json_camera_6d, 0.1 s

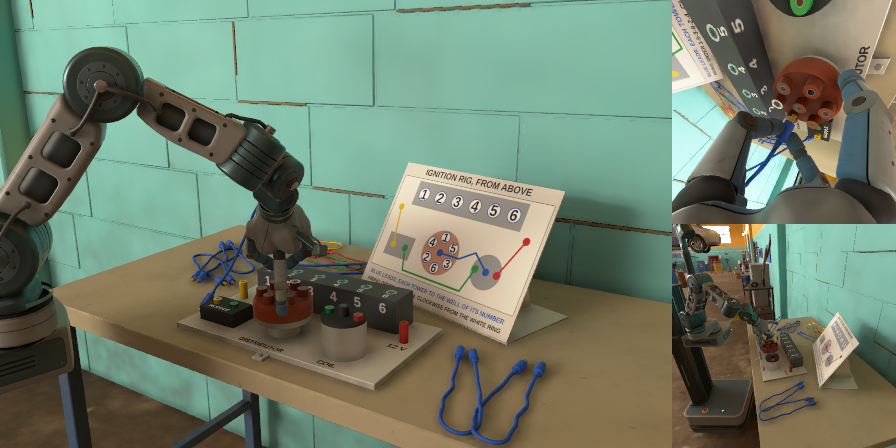R -102 72 1212, -3 59 80, -100 4 -6, 9, tips 0 -13 156, 98 0 155, 0 15 157, -99 0 156. Base. Camera 529, -2 -96 -27
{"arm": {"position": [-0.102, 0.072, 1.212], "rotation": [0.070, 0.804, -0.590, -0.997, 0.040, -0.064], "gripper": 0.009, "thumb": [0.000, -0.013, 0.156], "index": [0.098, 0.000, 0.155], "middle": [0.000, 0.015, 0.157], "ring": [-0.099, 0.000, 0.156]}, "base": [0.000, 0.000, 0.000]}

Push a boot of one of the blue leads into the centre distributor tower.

{"arm": {"position": [-0.101, 0.076, 1.213], "rotation": [0.059, 0.804, -0.591, -0.997, 0.023, -0.069], "gripper": 0.000, "thumb": [0.000, 0.005, 0.145], "index": [0.098, 0.000, 0.155], "middle": [0.000, -0.013, 0.138], "ring": [-0.098, 0.000, 0.156]}, "base": [0.000, 0.000, 0.000]}
